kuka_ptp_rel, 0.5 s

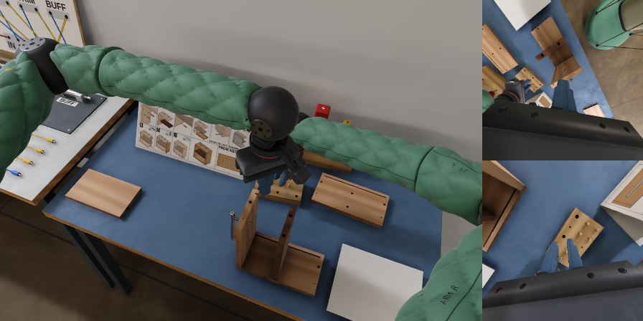R joints 93 31 -114 93 97 -64 95, 805 -89 106, -6 11 -99, 60 80 5, 18. L joints 90 20 -84 116 92 -96 -39, 592 -103 343, 0 1 -100, -71 71 0, 0. Torso joints 755. Base. Camera 181 -216 931, 60 24 -76, 37 -93 0

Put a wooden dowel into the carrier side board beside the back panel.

R: PTP_REL {A1 -0.83, A2 -8.59, A3 -2.11, A4 -6.23, A5 -3.53, A6 -0.81, A7 -0.89}
L: PTP_REL {A1 0.26, A2 -0.14, A3 0.19, A4 -0.05, A5 0.31, A6 -0.20, A7 0.12}
SET_torso({t1 -3.8})
